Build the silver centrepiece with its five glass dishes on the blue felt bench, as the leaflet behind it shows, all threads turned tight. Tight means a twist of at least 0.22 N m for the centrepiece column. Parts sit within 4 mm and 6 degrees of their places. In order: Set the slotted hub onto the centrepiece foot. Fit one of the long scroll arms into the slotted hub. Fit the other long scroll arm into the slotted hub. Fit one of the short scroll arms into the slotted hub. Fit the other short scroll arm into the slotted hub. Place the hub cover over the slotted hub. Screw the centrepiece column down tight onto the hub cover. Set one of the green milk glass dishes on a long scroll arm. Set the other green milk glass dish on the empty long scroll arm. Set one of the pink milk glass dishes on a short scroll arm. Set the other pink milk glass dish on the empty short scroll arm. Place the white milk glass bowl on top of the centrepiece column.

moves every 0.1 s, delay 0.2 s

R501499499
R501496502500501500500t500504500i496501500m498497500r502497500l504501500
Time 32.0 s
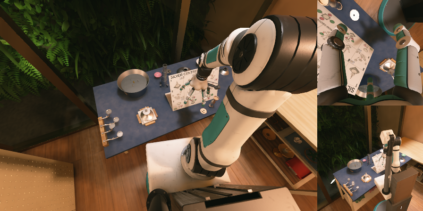C559 R557656368500600500401500486158t500410647i585472647m553573647r447573647l415472647e545530289

R502492506500503500500t500507500i493502500m496494500r504494500l507502500
R503486510500505500500t500510500i491503500m494492500r506492500l509503500
R504481514500506500500t500510500i491503500m494492500r506492500l509503500
R503481513500506500500t500509500i490503500m494492500r506492500l510503500
R503487510500505500500t500506500i490504500m494491500r506491500l510504500
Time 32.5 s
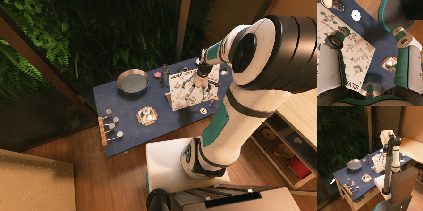C559 R558652371500600500400500491146t500419647i577475647m548565647r452565647l423475647e545530289

R502493505t500505500i490504500m494491500r506491500l510504500
R501497501t500505500i490504500m494491500r506491500l510504500
Rt500506500i490503500m493491500r507491500l510503500
Rt500507500i489503500m493491500r507491500l511503500
Rt500508500i489503500m493491500r507491500l511503500
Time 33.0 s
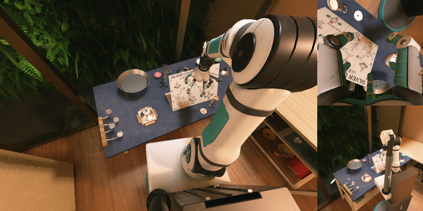C559 R558647375500600500400500496118t500430647i562480647m539553647r462552647l438480647e545530290

Rt500509500i489503500m493491500r507491500l511503500
Rt500509500i489504500m493491500r507491500l511504500
R501499498t500509500i495502500m497496500r503496500l505502500
Rt500509500i495502500m497496500r503496500l505502500
Rt500510500
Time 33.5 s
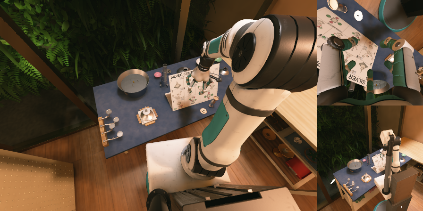C559 R558647375500600500400500496087t500442647i546485647m528539647r472539647l454485647e545530290

Rt500505500
Rt500501499i498501499m499498499r501498499l502501499
Rt500503500i500500499m500500499r500500499l500500499 B501500501
Rt500503500 B507498506
B517495514
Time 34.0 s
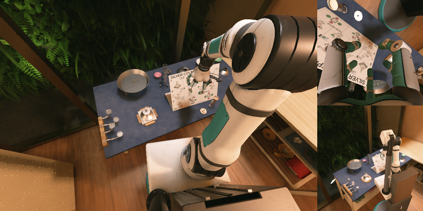C559 R559647375500600500400500496076t500451647i543486647m526536647r474536647l457486647e545530290

B528492524
B537491532
B544489538
B548488542
B549488543
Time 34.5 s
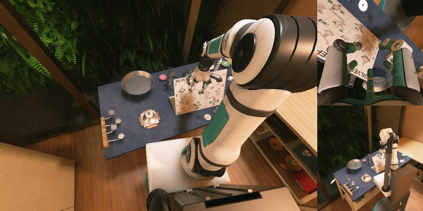C559 R558647375500600500400500496075t500455647i543486646m527537646r473537646l457486646e545530288

B547488541
B542489537
B535491531
B526494522
B515496513
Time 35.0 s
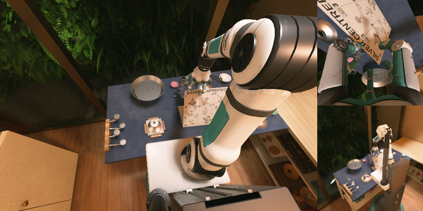C559 R558648375500600499400500496075t500455647i543486646m527537646r473537646l457486646e545530287

hold
hold
hold
hold
hold
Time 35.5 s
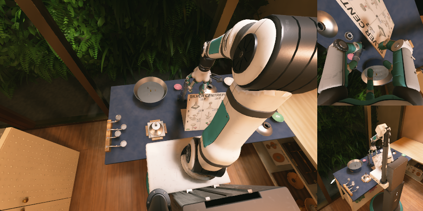C559 R559647375500600500400500496075t500455647i543486646m527537646r473537646l457486646e545530290

hold
R501499499
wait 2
R507500507500504500500
R515500517500509500500
R524501530500515500500
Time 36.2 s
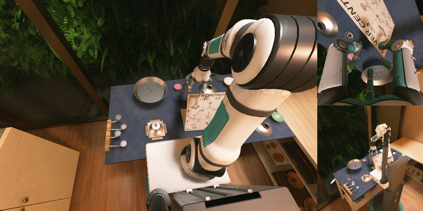C559 R559647375500600500400500496075t500455647i543486646m527537646r473537646l457486646e545530290

R529502540500520500500
R528505547500523500500
R523509550501523500500
R517516549501522500500
R512522547501520500500
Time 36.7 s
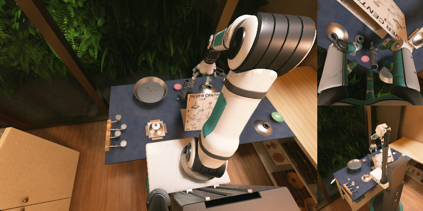C559 R570648392500600499403500525075t500455647i543486646m527537646r473537646l457486646e550536306

R507531542501518499500
R503539537501516499500
R499545532501513500500
R497548528502511500500
R496549525502511500500
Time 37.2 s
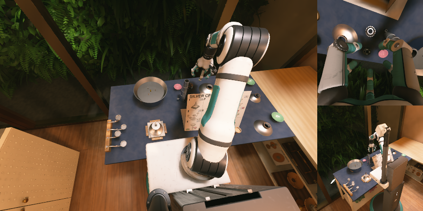C559 R576663416500600499419501558075t500455647i543486646m527537646r473537646l457486646e556553329

R496549524501511500500
R494550524501510500500
R493550524501510499500
R493548521501509499500
R494544517501507500500
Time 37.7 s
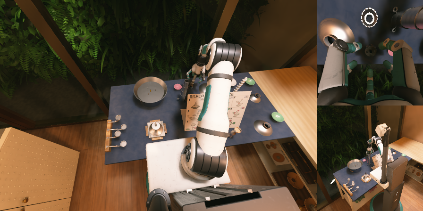C559 R574689431500600499432500574075t500455647i543486646m527537646r473537646l457486646e557575345

R495532512501505500500
R497519507501503500500
R498508502
hold
R499499499501500500500
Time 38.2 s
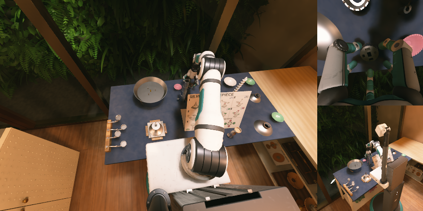C559 R572709439500600499442501581075t500455647i543486646m527537646r473537646l457486646e557594352

hold
hold
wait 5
R502499500
R503501501
R503505501499501500500
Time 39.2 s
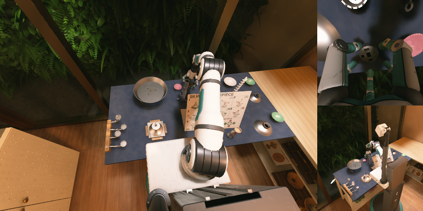C559 R571710439500600500442500581075t500455647i543486646m527537646r473537646l457486646e557595353

R501509500
R500513499500500500500
R500515499
R500513499
R500510499
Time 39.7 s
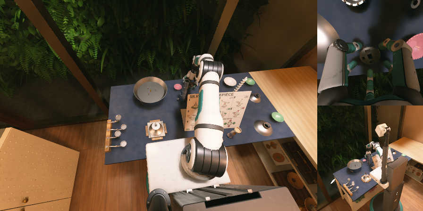C559 R572714440500600499442501582075t500455647i543486646m527537646r473537646l457486646e557599354

R500505499
hold
hold
Rt500502500i499500501m500499501r500499501l501500501
Rt500506500i496501501m497496501r503496501l504501501
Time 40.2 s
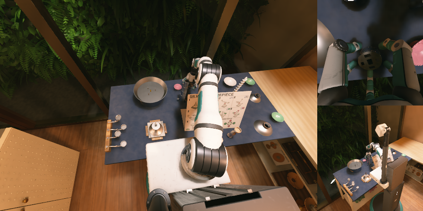C559 R572719440500600499442500582075t500455647i543486646m527537646r473537646l457486646e557603354

Rt500509499i492502500m495494500r505494500l508502500
Rt500511500i490503500m494492500r506492500l510503500
Rt500505500i489504500m493491500r507491500l511504500
Rt500499500i495502500m497496500r503496500l505502500
Ri499500500r503495500l505502500
Rt500507498i493502497m496494497r504495497l506502497
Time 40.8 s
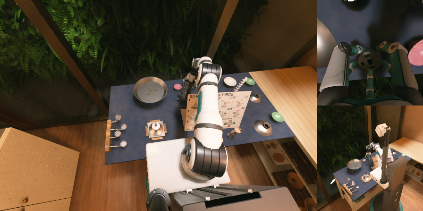C559 R572719440500600499442501582056t500465647i534489647m521529647r479529647l466489647e557603354

Rt500513496i485505494m492488494r508489494l514505494
Rt500516495i480507491m488483491r511484491l519507491
R500498499r511484492
R500495499l518506492
R500492499m489484492
R500487499
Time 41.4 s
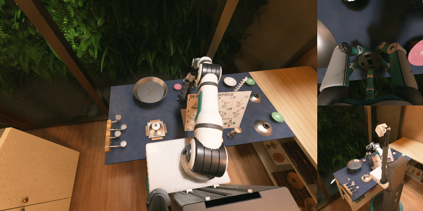C559 R572719440500600499442501582052t500466646i533489646m520528646r481527646l468490646e557603354

R500483499
R500475499
R500473499
R500481499
hold
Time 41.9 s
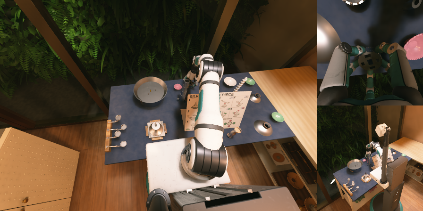C559 R572712440500600500442500582052t500466646i533489646m520528646r481527646l468490646e557597353

hold
hold
R498489496500502500500
R496479493500505500500
R493465489501508500500
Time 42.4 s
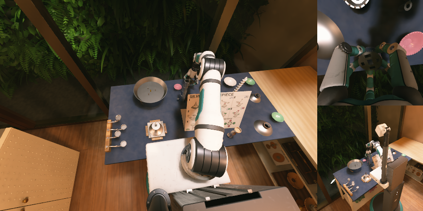C559 R572708440500600499442500582052t500466646i533489646m520528646r481527646l468490646e557594352

R491456484500511500500
R489449482500512500500
R488450481500513500500
R488450480500514500500
R487451479499515500500
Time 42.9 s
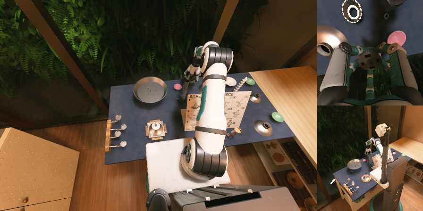C559 R568690434500600500456500590052t500466646i533489646m520528646r481527646l468490646e554576346

R487451478499516500500
R486452477499517501500
R484455474500519501500
R482460471500521500500
R481469470499522500500t500514494i482508492r511485492
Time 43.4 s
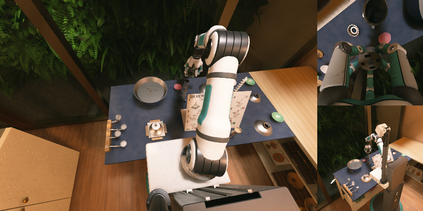C559 R561665423500600500483500599052t500466646i533489646m520528646r481527646l468490646e550556332

R482480471499521500500
R487489478499516500500
R492494486500510501500
R497497494500505501500
hold
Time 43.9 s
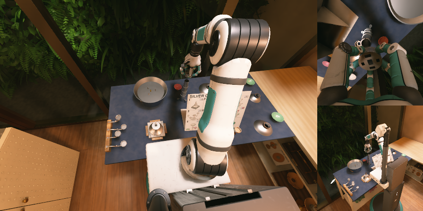C559 R552651409501600500519499598052t500466646i533490646m520528646r480527646l468490646e546543318

R501498499499500500500
hold
hold
Rl517507493
B496504500
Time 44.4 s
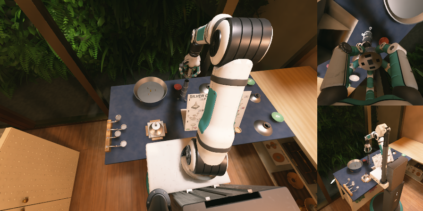C559 R551650407500600500524500597052t500466646i533490646m520528646r480527646l468490646e545542317

B489512500
B482521500
B475528501
B470534501
B466539501
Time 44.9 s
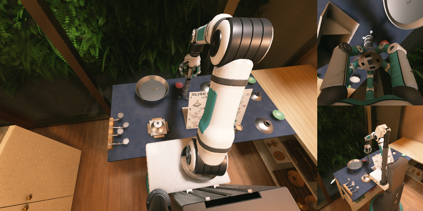C559 R551650407500600500524500597052t500467646i533490646m520528646r481527646l468490646e546542317

Rr511486493 B464541500
B463541501
B464540501
B467537501
B471532500
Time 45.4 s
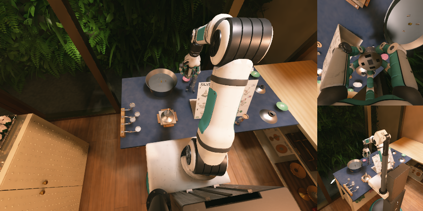C559 R551650407500600500524500597052t500467646i533490646m520528646r481528646l468490646e548542319

B477526500
B484518500
R502499500 B492509500
hold
hold
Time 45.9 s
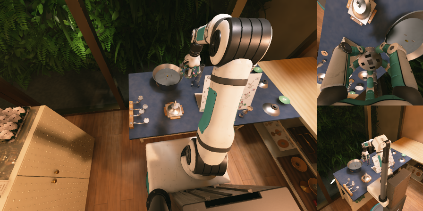C559 R552650408500600500524500597052t500467646i533490646m520528646r481528646l468490646e547542318

hold
hold
hold
hold
hold
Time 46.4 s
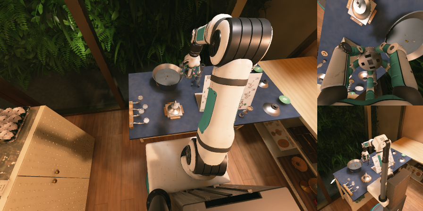C559 R551650407500600500524500597052t500467646i533490646m520528646r481528646l468490646e545542317

R500499498500501500500
R497502493500504500500
R493507486500509500500
R486514476500516500500
R481520469500523500500
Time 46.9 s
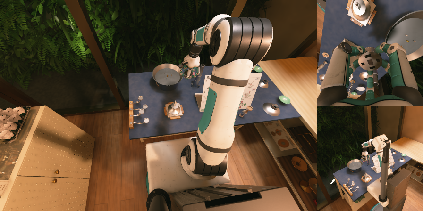C559 R550652406500600500528500596052t500467646i533490646m520528646r481528646l468490646e545542316

R478522465500526500500
R479523464500526500500t500514494m488484492r511485493
R479524464500526500500
R479524465500526500500
R480524468500524501500
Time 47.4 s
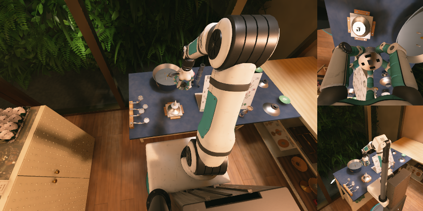C559 R540663389500600500566500576052t500467646i533490646m520528646r481528646l468490646e542538310

R483524471500520501500
R489519479500514500500
R494512488500509500500
R498505494
hold
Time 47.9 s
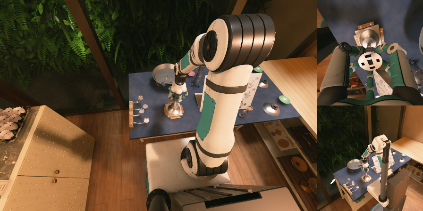C559 R531676375501600500588500548052t500467646i533490646m519529646r480528646l468490646e538537308

R501498499
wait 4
R502499500
hold
hold
hold
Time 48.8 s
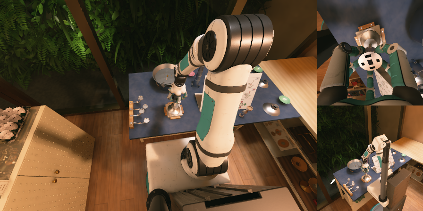C559 R531677375500600500589500546052t500467646i533490646m519529646r480528646l468490646e538537308

R501504499
R502510498501500501500
R502514499
R502514499
R501514499
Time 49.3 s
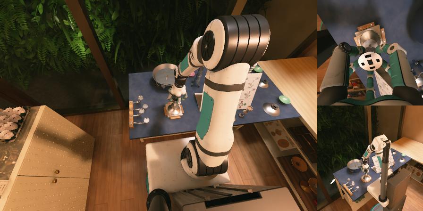C559 R531680375499600500589500546052t500467646i533490646m519529646r480528646l468490646e538538310

R501511499l516507493
R501508499
R501506499
R501505499
R501505499
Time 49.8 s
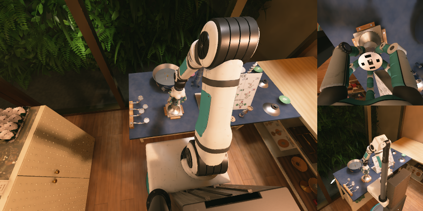C559 R531687375499600500589500546052t500467646i533490646m519529646r480528647l468491646e538541315

hold
hold
hold
R501505500
R501512500499501499500
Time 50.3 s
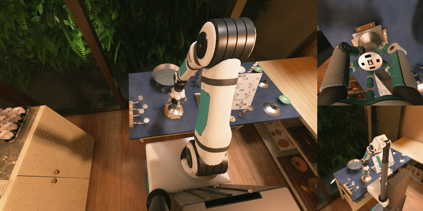C559 R531689375499600500589500546052t500467646i533490646m519529646r480528647l468491646e538542317

R501516500
R501515500500500500500t500515494r513485492
R501511499
R501507499r512486493
R501503499
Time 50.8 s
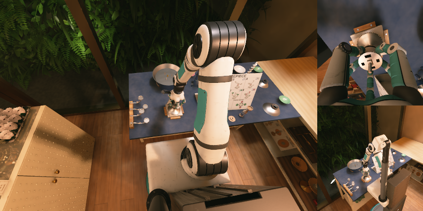C559 R531696375500600499589500545052t500467646i533490646m519529646r481528647l468491646e537546322

R501500499
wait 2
R501500499t500507497i491504497m494491497r506493497l508503497
Rt500499500i499500500m500499500r500499500l501500500
Ri501500500m500501500r500501500l499500500
hold
Rt500499500i501500500m500501500r500501500l499500500
Rm501500500r499501500
Rt500495500i504499500m503503500r497504500l495498500
Rt500491501i509497500m506507500r494507500l491497500
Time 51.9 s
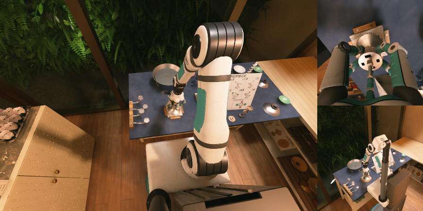C559 R531698375500600500589500545056t500465646i535489647m520531647r479530647l466490647e537547324

Rl491496500
Rt500495500i505498500m504504500
Rt500498500
hold
R501494499t500499500
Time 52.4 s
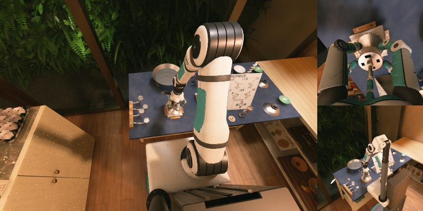C559 R531698375500600500589500545074t500456647i543487647m526537647r474537647l457486647e537547324

R501485499
R498473499500501500500t500504500i496501500m498497500r502496500l504501500
R494462499500503500500t500508500i493502500m496494500r504493500l507502500
R486458500500507500500t500511500i490503500m494491500r504494500l510503500
R476463500500512500500t500505500i495501500m497495500r504495500l505502500
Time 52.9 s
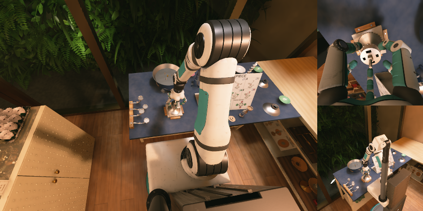C559 R531690375500600500590500544071t500457647i541487647m526536647r474535647l458486647e537544319

R466475499500517500500t500504500i495501500m497495500r504496500l505502500
R457489499500521500500t500503499i496501499m497496499r503496499l504501499
R452501499500523501500t500508497i490503496m494492496r506491496l510503496
R451508499500524501500t500501500i499501500m499499500r501498500l502500500
R451511499500524501500t500498501i502500501r499501501l499500501
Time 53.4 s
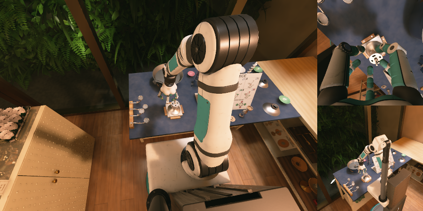C559 R513677375501600500599499517052t500466646i532489646m520527646r480528647l467489646e532538309

R451512499500524501500i504499502
R452514498500523501500
R454515498500523501500
R459520499500521501500
R468526499500516501500
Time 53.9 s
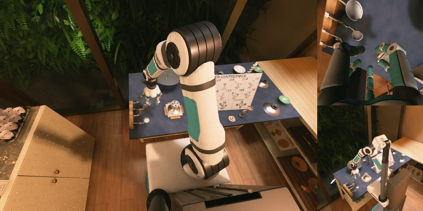C559 R487684374500600500596500474051t500466647i532490647m520527647r480527647l468490647e520544314

R480526499501510501500
R490519499501506501500
R497510499
hold
hold
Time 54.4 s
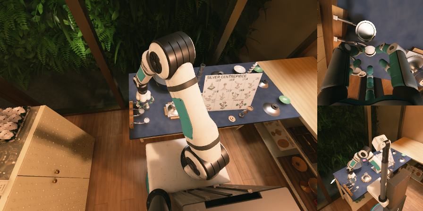C559 R474696374500600500588500453051t500466647i532490647m520527647r480527647l468490647e509553320

R501499499500500500500
hold
hold
R502505500
R503511500
R502518499
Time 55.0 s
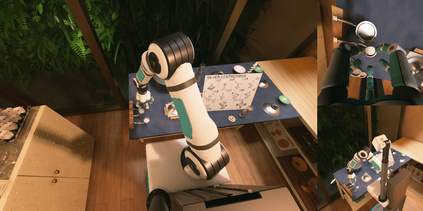C559 R474696374500600500588500453051t500466647i532490647m520527647r480527647l468490647e509553321

R501521499
R501518499
R501511499
R501504500
hold
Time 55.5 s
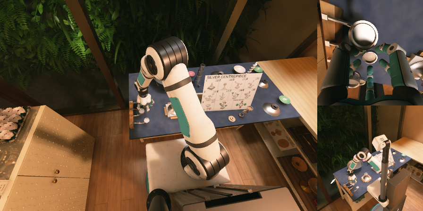C559 R474705374500600500588500453051t500466647i532490647m520527647r480527647l468490647e506559325

R501499499
Rt500502500i498500500m499499500r501498500l502500500
Rt500505500i495501500m497496500r503496500l505501500
Rt500508500i492502500m495493500r505493500l508503500
Rt500510500i490503500m493491500r507491500l510504500
Rt500502499i497501499m498497499r502497499l503501499
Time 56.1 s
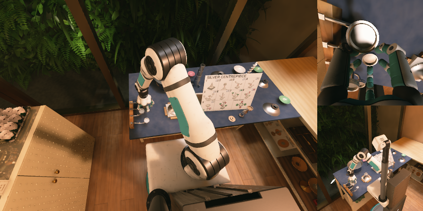C559 R474707374500600500588500453048t500468647i531490647m519526647r481526647l470490647e506560326

Rt500504497i494502496m496495496r504495496l507502496
Rt500508495i489504493m493490493r507491493l512503493
Rt500510495i487504493m492489493r508489493l513504493
Ri488504495r507491495
R501495499
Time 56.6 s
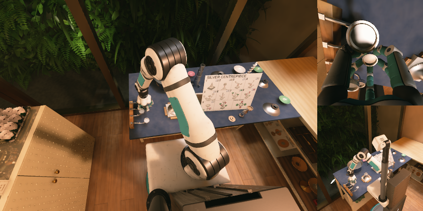C559 R474707374500600500588500453035t500474646i524492645m515520646r485520645l476492646e506560326

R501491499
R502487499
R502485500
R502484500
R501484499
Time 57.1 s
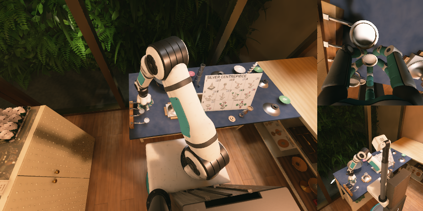C559 R474703374500600500588500453034t500474645i524492645m514520645r486519645l476492645e507558324

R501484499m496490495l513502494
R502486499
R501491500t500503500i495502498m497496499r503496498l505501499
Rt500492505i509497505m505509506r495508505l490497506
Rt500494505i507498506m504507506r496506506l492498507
